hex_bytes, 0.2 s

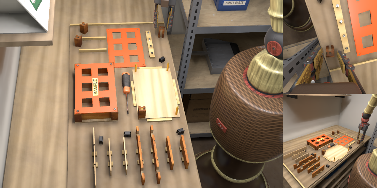R 156 1127 1397, 0 100 0, -99 0 13, 42. Base. Camera 1208, 4 75 66, 100 -5 0

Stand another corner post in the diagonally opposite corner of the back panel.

7FF8048A8800800800AE2800800800
